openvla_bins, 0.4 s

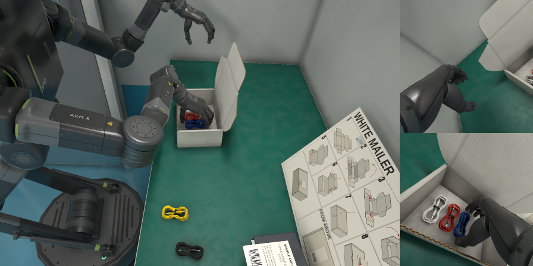R -18 -49 1026, -4 70 72, 100 -2 8, 78, tips 15 1 124, 21 94 125, 4 94 125, -13 89 122, -27 91 108. L -2 -369 1086, 13 71 70, -98 1 17, 62, tips 15 -8 125, 21 -85 125, 4 -85 125, -13 -86 121, -28 -88 109. Base. Camera 1533, 4 -70 -71

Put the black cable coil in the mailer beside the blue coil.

127 121 55 128 128 128 242 128 127 128 128 129 128 128 129 128 128 130 128 127 132 126 128 128 128 128 128 128 164 128 128 128 128 128 128 128 128 128 128 128 128 128 128 128 128 128 128
